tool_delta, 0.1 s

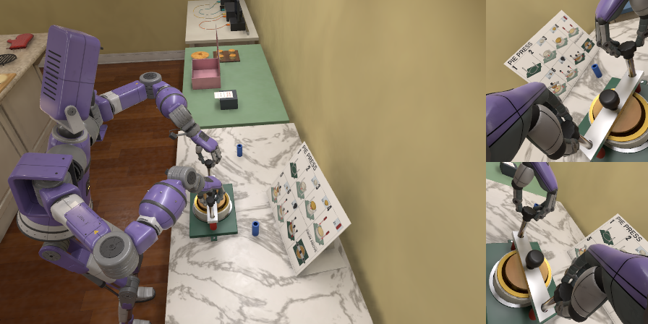R -128 887 801, 0 100 0, 70 0 71, 28, tips 14 25 124, 21 68 125, 4 68 125, -13 63 122. L -151 888 1007, 0 100 0, -95 0 32, 28, tips 15 -26 124, 21 -69 126, 3 -69 126, -12 -61 122. Base. Camera 1920, -1 66 75, 100 1 0

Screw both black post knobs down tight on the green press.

R500501500500500547485t502510497i499493498m500496499r500501500 L500502501500501548485t500488497i500511498m500505498r500500500 B500500500
